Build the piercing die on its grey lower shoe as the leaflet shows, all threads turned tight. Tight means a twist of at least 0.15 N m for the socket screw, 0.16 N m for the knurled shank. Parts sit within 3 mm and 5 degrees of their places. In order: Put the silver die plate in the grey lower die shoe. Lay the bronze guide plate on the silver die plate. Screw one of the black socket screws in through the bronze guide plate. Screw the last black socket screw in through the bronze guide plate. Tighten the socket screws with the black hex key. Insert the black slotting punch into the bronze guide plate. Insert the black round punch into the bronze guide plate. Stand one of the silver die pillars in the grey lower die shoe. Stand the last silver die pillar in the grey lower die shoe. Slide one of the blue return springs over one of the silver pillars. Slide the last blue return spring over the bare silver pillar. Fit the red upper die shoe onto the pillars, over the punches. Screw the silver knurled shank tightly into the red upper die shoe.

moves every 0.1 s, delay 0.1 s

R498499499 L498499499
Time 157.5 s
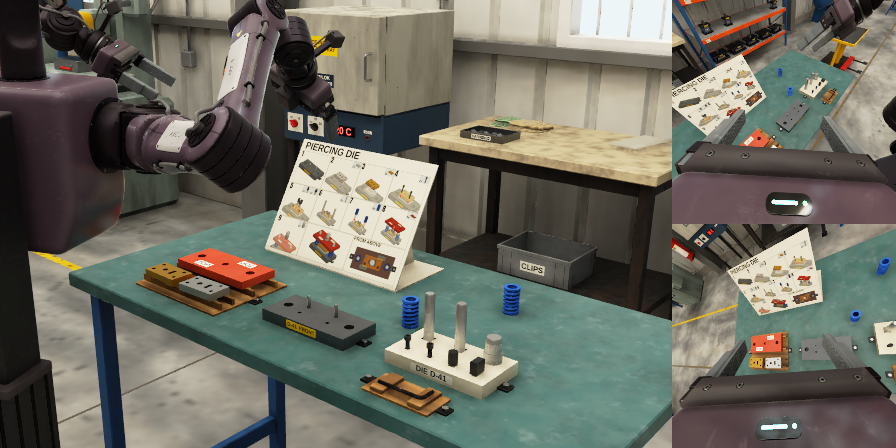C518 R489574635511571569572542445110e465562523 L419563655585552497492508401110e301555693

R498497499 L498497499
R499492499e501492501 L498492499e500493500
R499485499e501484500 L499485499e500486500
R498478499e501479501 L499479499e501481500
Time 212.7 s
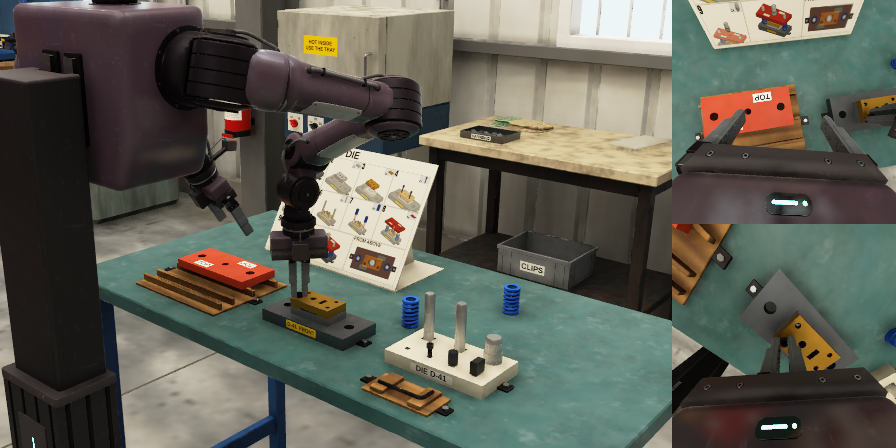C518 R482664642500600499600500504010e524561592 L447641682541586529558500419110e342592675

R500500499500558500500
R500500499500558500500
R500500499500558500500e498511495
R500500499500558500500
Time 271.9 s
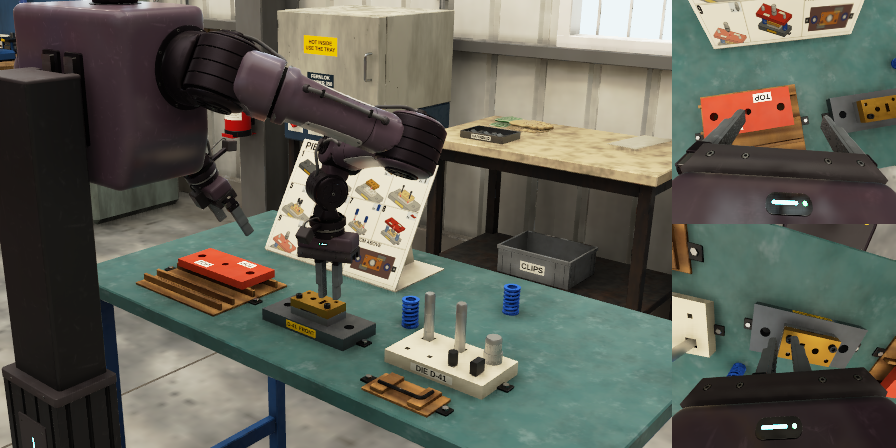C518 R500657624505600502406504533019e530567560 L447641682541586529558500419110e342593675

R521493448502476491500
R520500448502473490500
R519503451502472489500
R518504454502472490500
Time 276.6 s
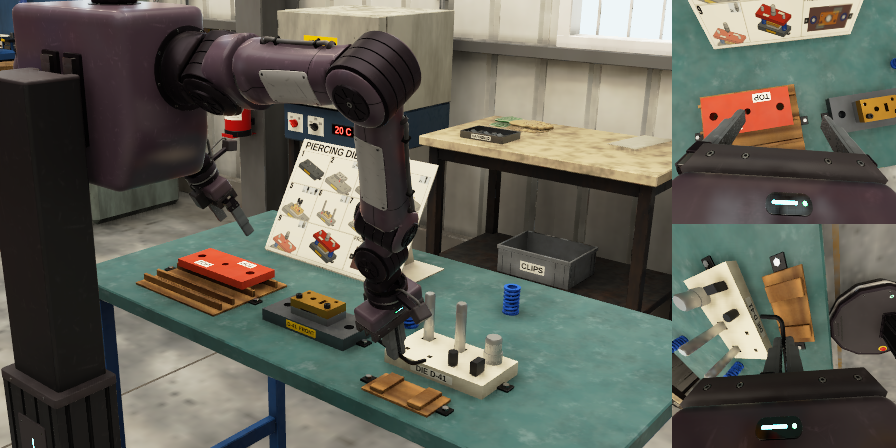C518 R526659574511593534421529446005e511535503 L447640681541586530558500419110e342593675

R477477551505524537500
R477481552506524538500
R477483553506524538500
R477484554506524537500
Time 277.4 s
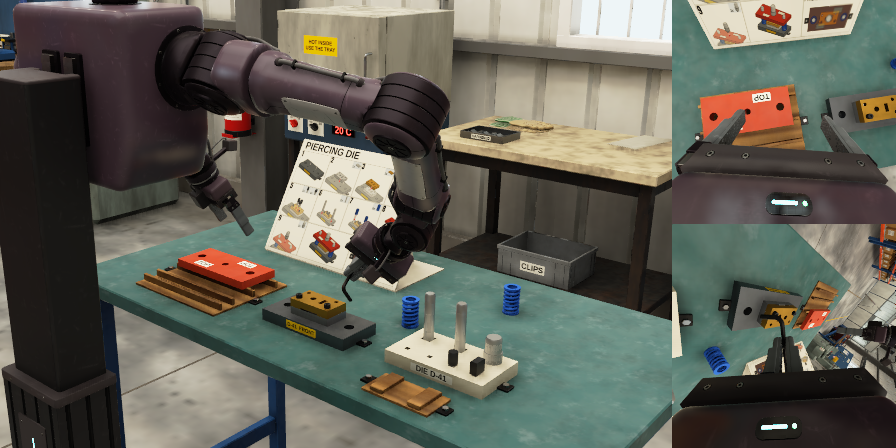C518 R507643621451559564427432507005e524551519 L447640682541586530558500419110e342593675

R489513530503512516500e505524522
R494515512502507508500
R498508503
hold
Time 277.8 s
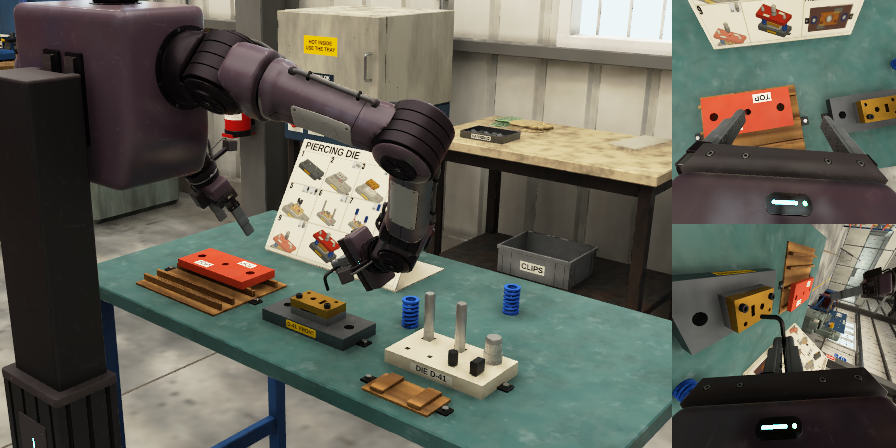C518 R502647636450543575450415515005e526561529 L447641682541586529558500419110e342592675

hold
hold
R500502499
R500504498
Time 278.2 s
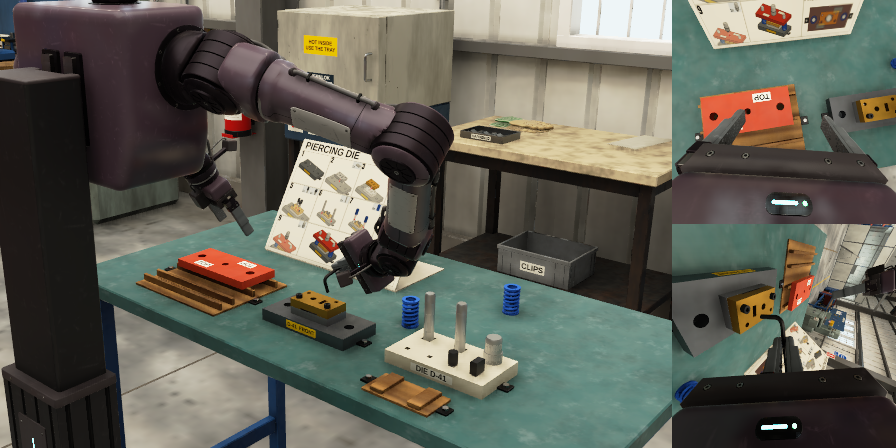C518 R502647636450543576450415515005e526561529 L447641682541586530558500419110e342592675

R500509498501500500500
R499513499
R498511499
R499507500
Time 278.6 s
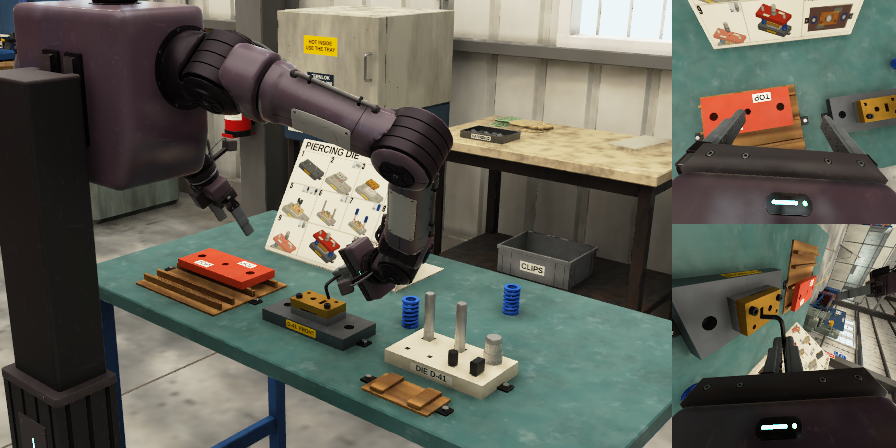C518 R502651635450542576450415514005e526563530 L447640682541586530558500419110e342593675

R499504500
R499502500
R499502499
R499502498
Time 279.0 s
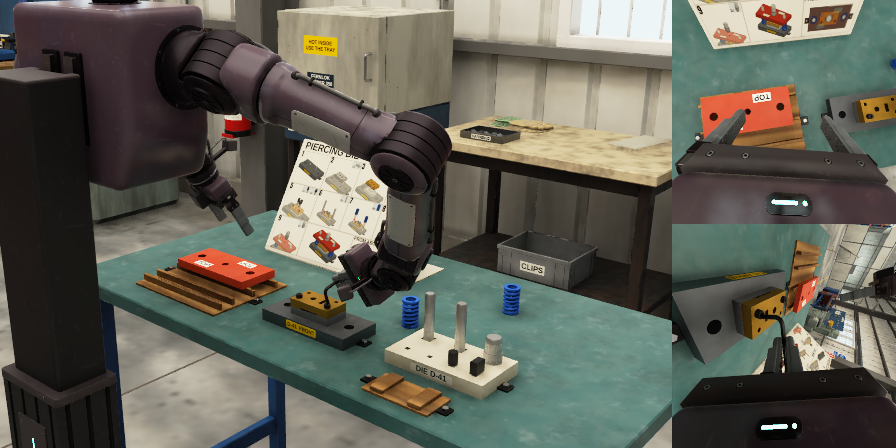C518 R502654635450542576450414514005e526565531 L447640682541586530558500419110e342592675

R498502498
R498502498499500499500
R498502498
R498502498498500501500
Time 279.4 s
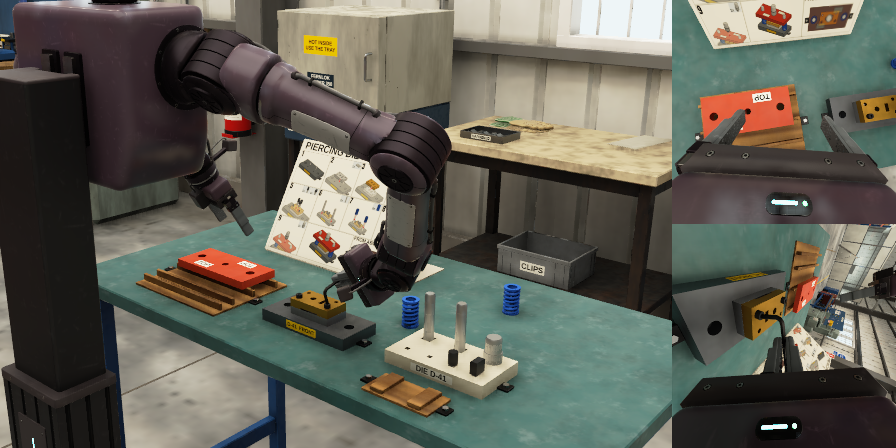C518 R502654635450542576450414514005e526565531 L447641682541586530558500419110e342592675

R500503500495500504500
R501504501492500507500
R502505502491500509500
R502506502490500511500
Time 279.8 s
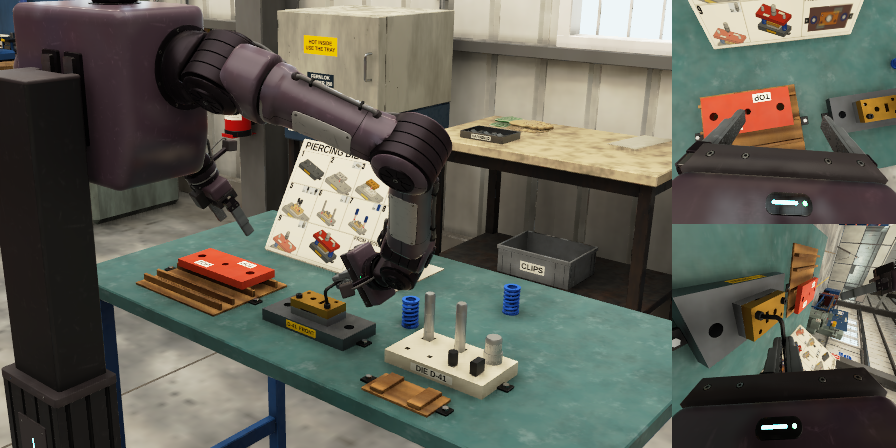C518 R502654636447543573456413519005e526565533 L447641682541586530558500419110e342593675

R502506502490500510500
R501506501492501508500
R501504500495504504500
R500503498498507501500
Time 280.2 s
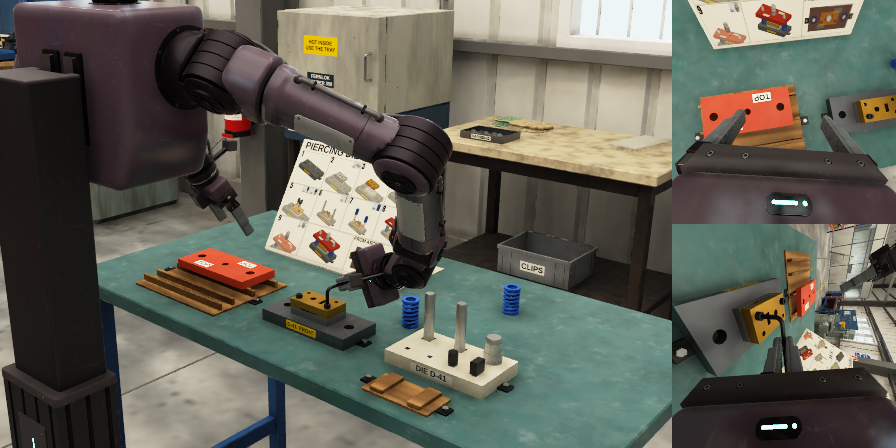C518 R504656637440544567470410531005e527567537 L447641682541586530558500419110e342592675

R501502497500510499500
R501501496500511499500
R501501496500511499500
R501502496499511499500
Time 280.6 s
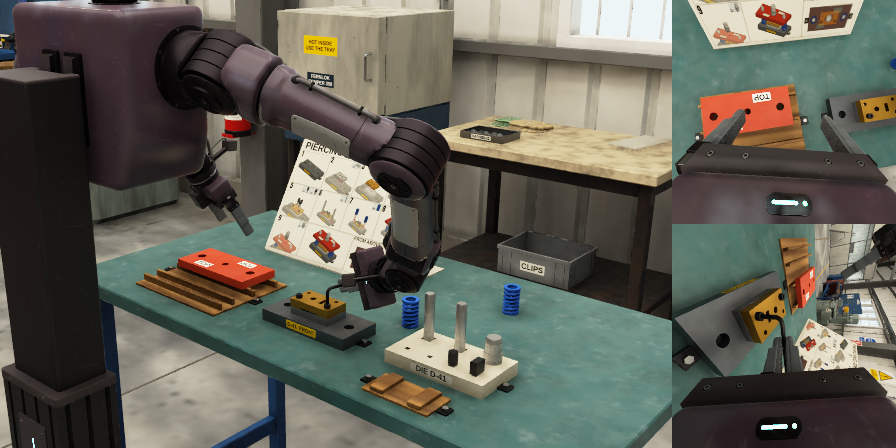C518 R504656636449543574475410536005e526567532 L447640682541586530558500419110e342592675

R501502496499511499500
R500501496499510499500
R500501496499509499500
R500500497500507500500
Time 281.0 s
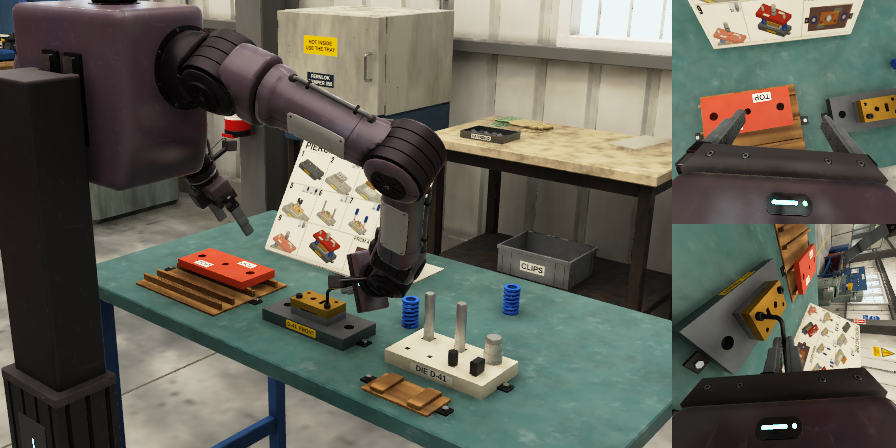C518 R505657635462544581481410540005e524567528 L447641682541586530558500419110e342593675

R499499498500504500500
hold
hold
hold
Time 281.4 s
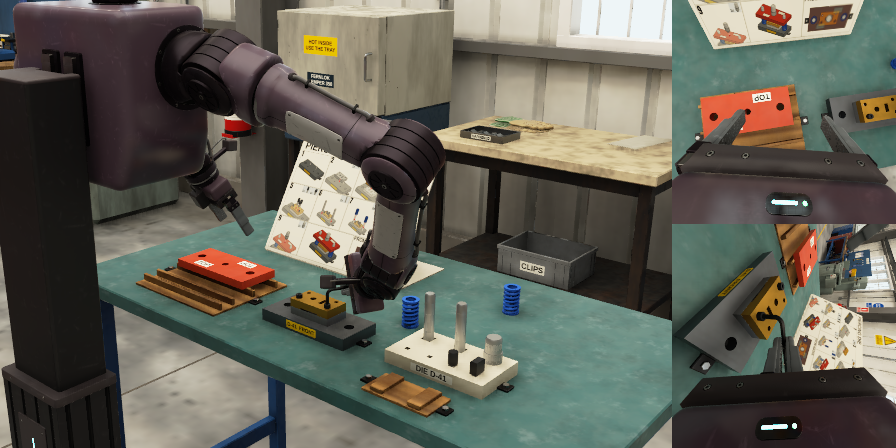C518 R506657634468545584484410541005e523566526 L447640682541586530558500419110e342593675

R499500498500503500500
R500500497500508500500e500500500
R500500496500511500500
R500500495500511501500
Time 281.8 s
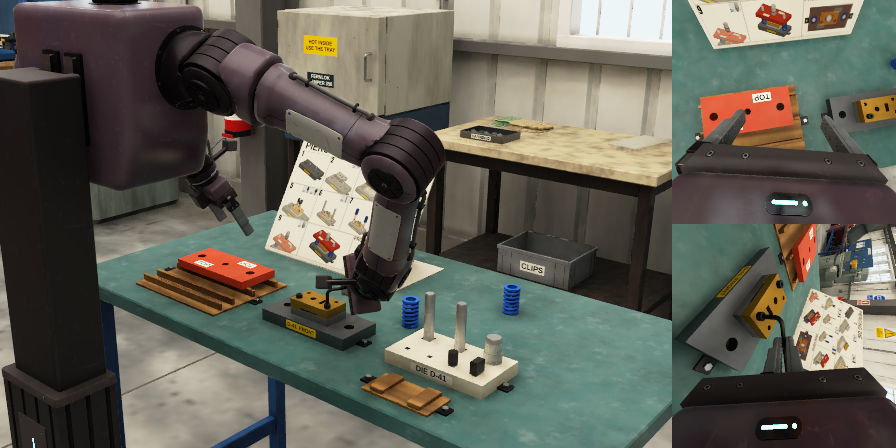C518 R506657633477544587487410542005e523566525 L447641682541586530558500419110e342593675

R500500495500511501500
R500500495500510501500
hold
hold
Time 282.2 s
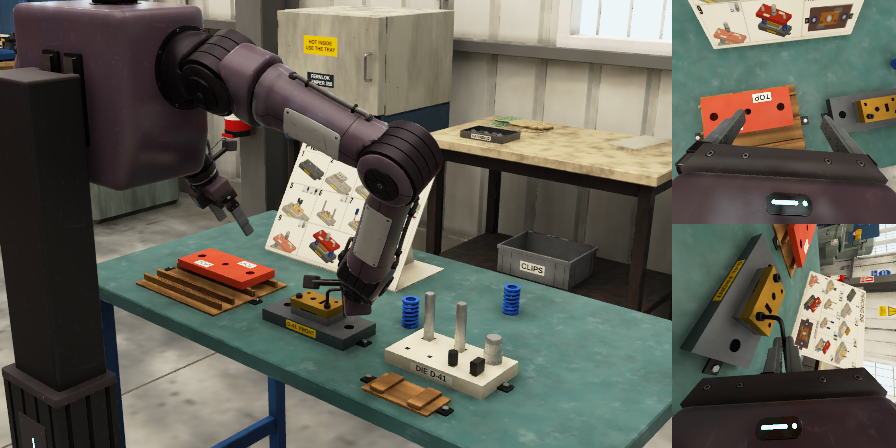C518 R506657632487544589493410543005e522567523 L447641682541586530558500419110e342593675

hold
R499500499499495500500
R498498501499490500500
R497489501500491499500
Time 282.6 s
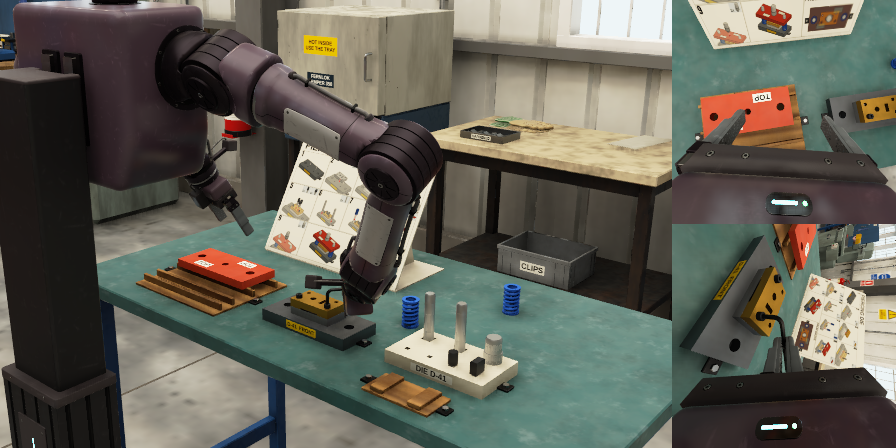C518 R506657633481544587490410543005e522566524 L447641682541586530558500419110e342593675

R493479503502493497500
R482475514505488491500
R470476525508480486500
R464486531509477484500
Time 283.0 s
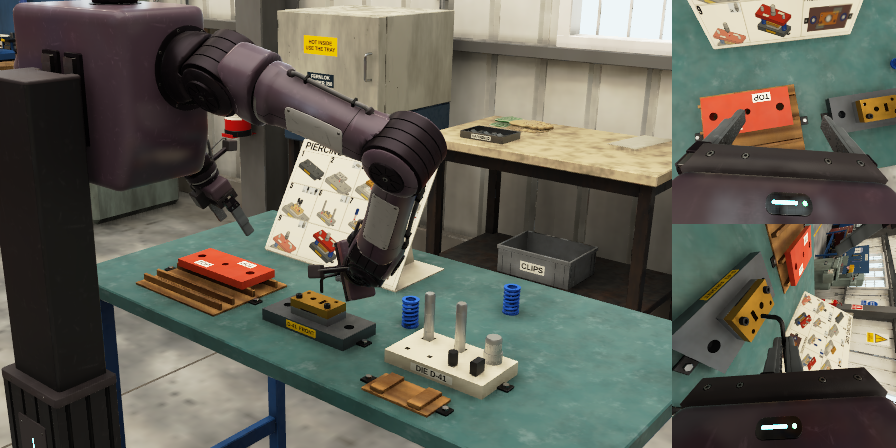C518 R501649637471542586475410536005e523563523 L447640681541586530558500419110e342593675

R464498530508478484500
R475508520506484489500
R487513509503492494500
R495509501501497498500
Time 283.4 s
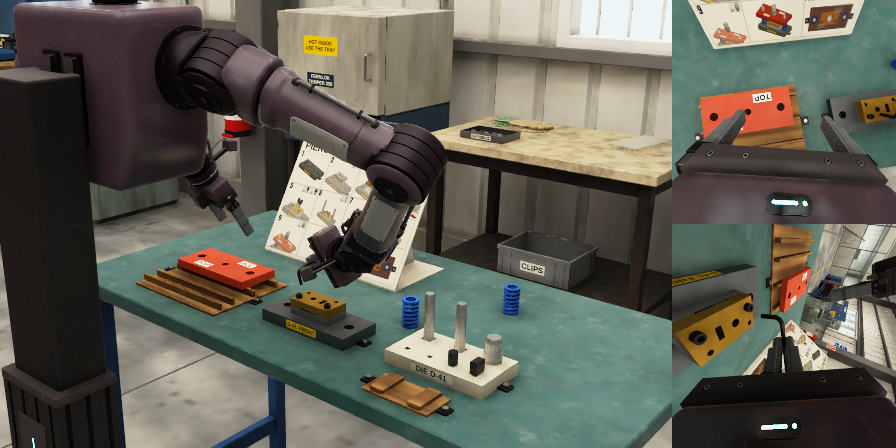C518 R488649648456540580450415516005e525569533 L447641682541586529558500419110e342593675

R498503498
R499500499
hold
hold
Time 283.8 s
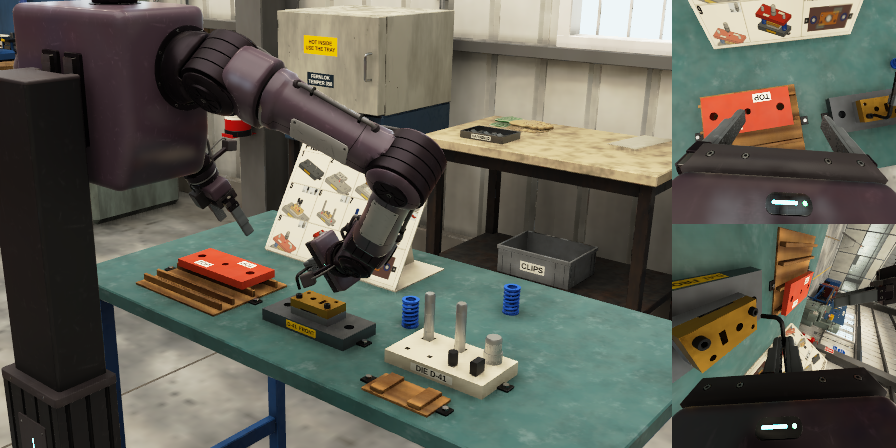C518 R488651648455540580450415515005e525571535 L447640682541586530558500419110e342593675

hold
R499501500498500497500e503497504
R499503500496500496500
R499504499497500497500
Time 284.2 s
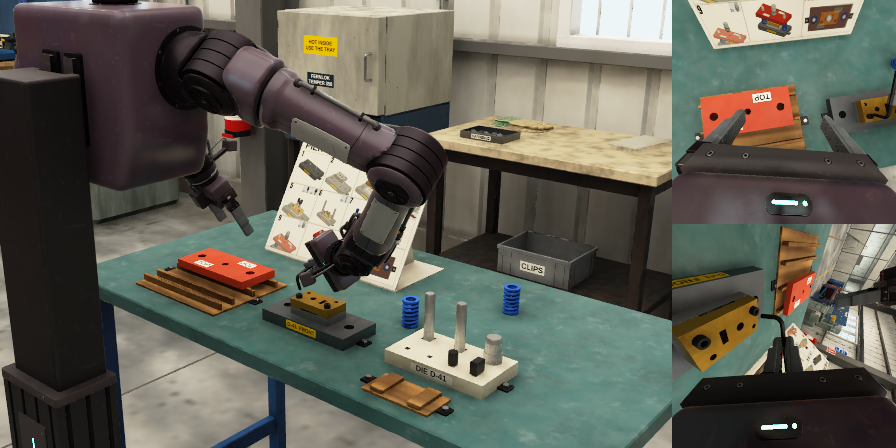C518 R488651648456543579447417517005e525571535 L447641682541586530558500419110e342593675

R499505499
R500505499
R500503499
R499502499
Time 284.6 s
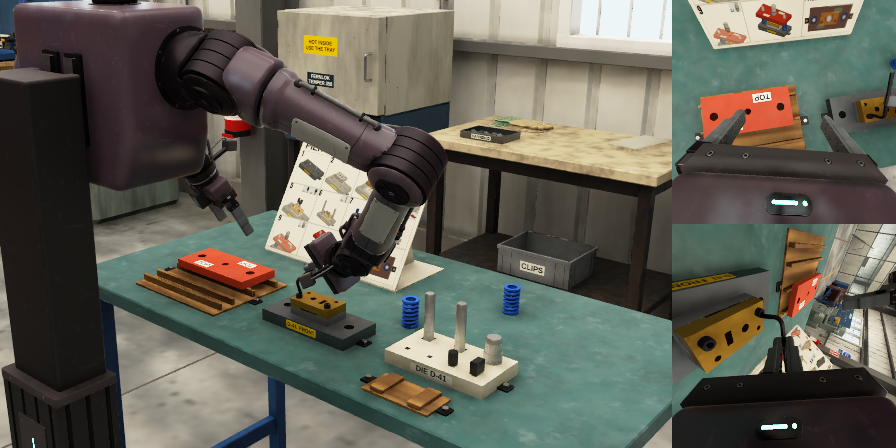C518 R488653648457545578446418518005e526571536 L447640682541586530558500419110e342593675

R498502498
hold
hold
R498502498499500500500
R498502498498500501500
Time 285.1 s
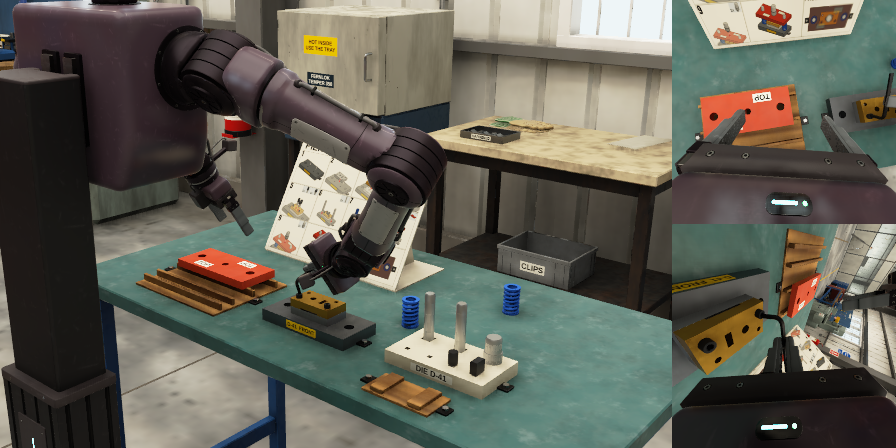C518 R487654648457545578446417518005e525571536 L447641682541586530558500419110e342593675

R500503499495500504500
R502504500492500507500
R503505501491500510500
R503506502490500511500
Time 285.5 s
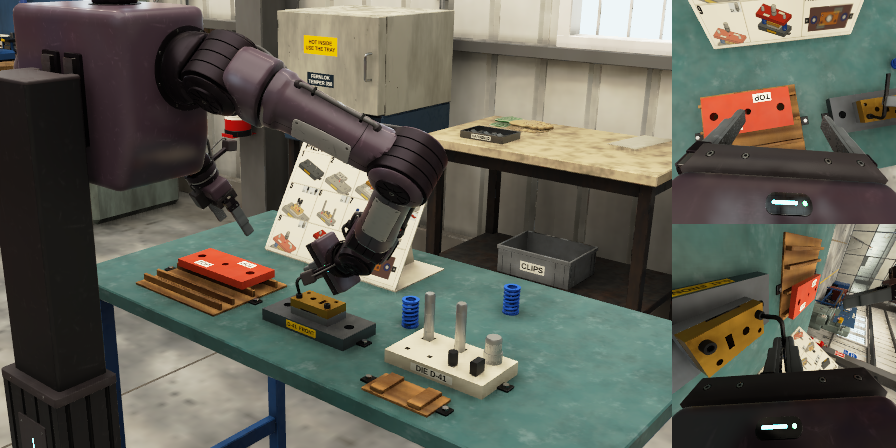C518 R488654648454547575452416523005e526571538 L447641682541586530558500419110e342593675

R502506501490500510500
R502505501492501508500
R502504499495504504500
R501502498498507500500
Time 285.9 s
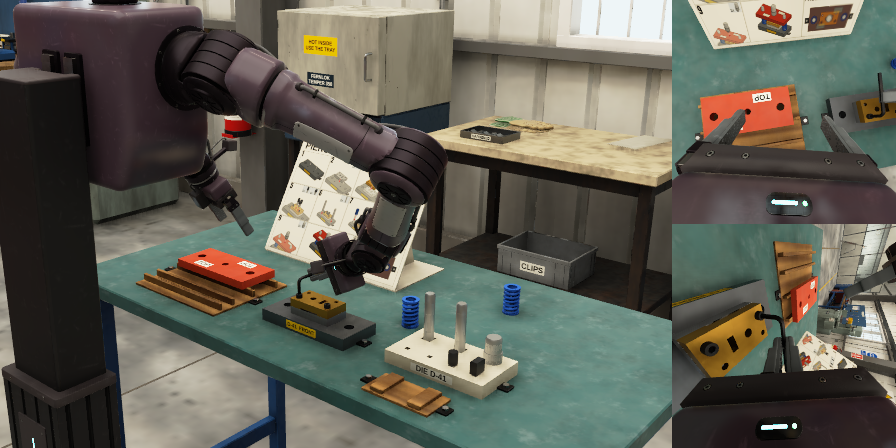C518 R489656650446549569466413535005e526572542 L447641682541586530558500419110e342593675

R502501496500510499500
R502501496500511499500
R502501496499511500500
R502501496499510500500
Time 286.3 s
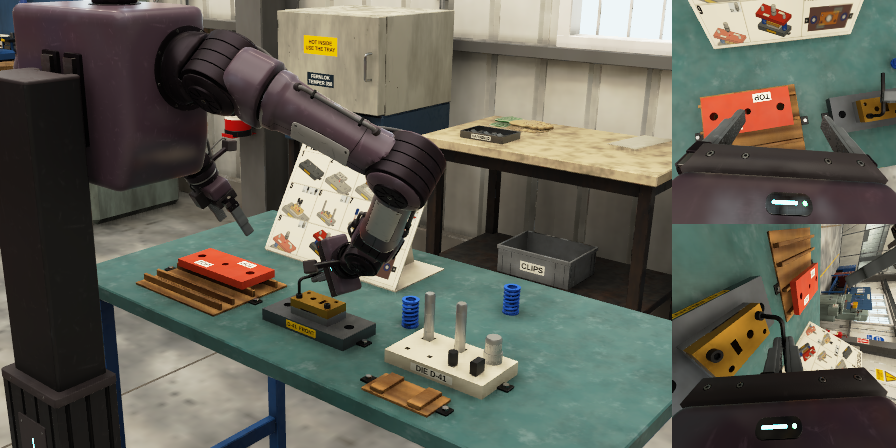C518 R490656649457549576472413541005e525573536 L447640682541586530558500419110e342593675

R501501496500510499500
R501501496500510499500
R501501496499509500500e499499496
R501500497499508500500
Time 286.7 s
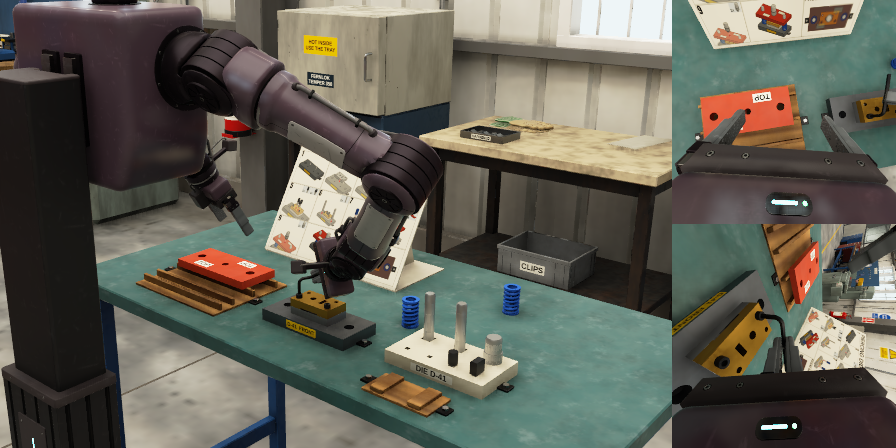C518 R491657647468549581478413544005e523573533 L447641682541586530558500419110e342593675

R500499498
hold
hold
R500499498501504500500
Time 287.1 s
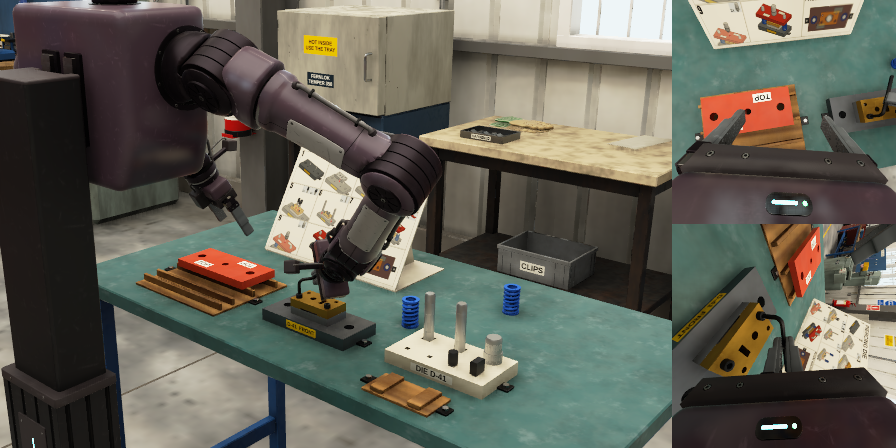C518 R491657647474550583481413547005e523573533 L447641682541586529558500419110e342593675

R500500496501508500500
R500500496500510500500
R501500495499511500500
R500500495499511500500
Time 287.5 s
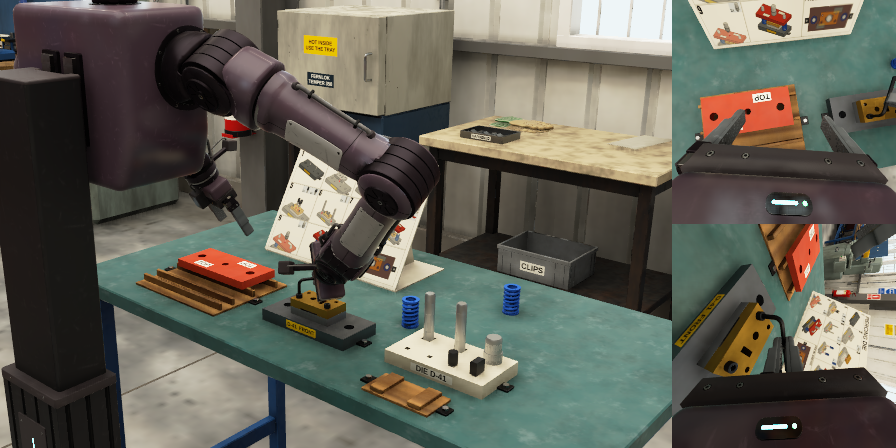C518 R492657646482549585486413547005e522574531 L447640682541586530558500419110e342593675

R500500496500510500500
R499500496500506501500
hold
hold
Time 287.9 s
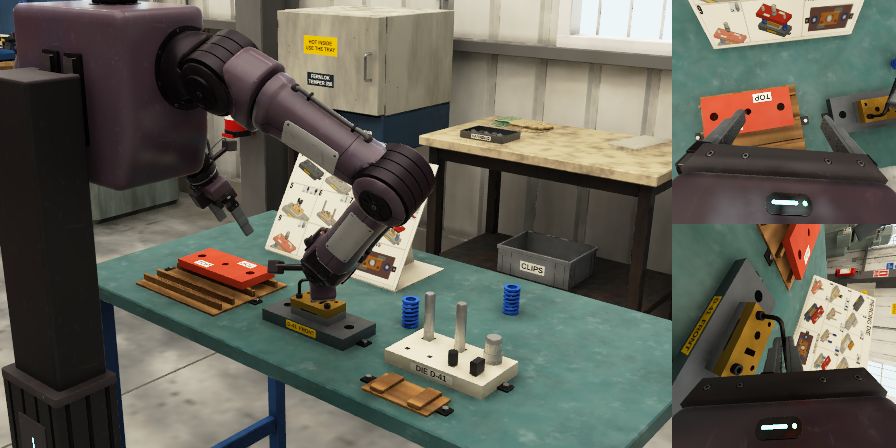C518 R492657645493549587491413549005e520576530 L447641682541586529558500419110e342593675

R498499499500495500500
R498497500500490500500
R499487497499489498500
R502477490498490494500
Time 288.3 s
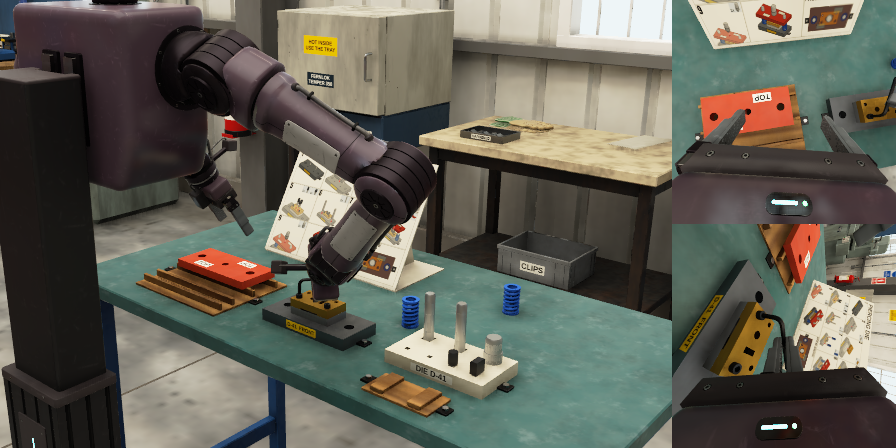C518 R492657645487549586488413548005e521575530 L447641682541586529558500419110e342593675

R510477472497486485500
R518485454496479477500
R522494446495473473500
R522501446494470470500
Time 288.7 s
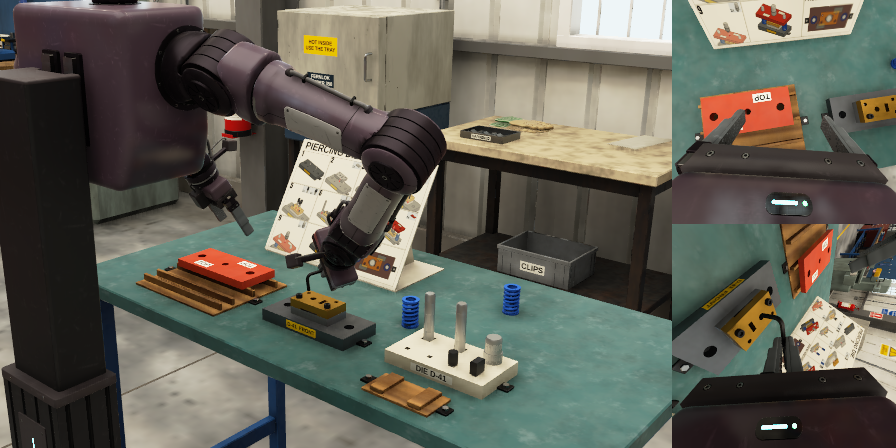C518 R497648634480557579459421546005e523560521 L447641682541586529558500419110e342593675

R522506448494470469500
R521508450494469468500
R521508452494469468500
R521508453494470468500
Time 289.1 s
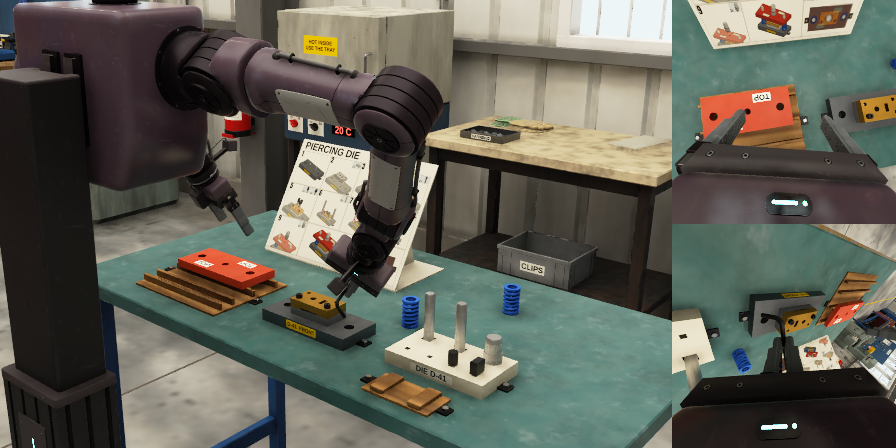C518 R508651608479576561409461517005e518543511 L447641682541586530558500419110e342593675

R522508453494470468500
R523509453493470468500
R523512452493470468500
R524515452494470469500e492488493
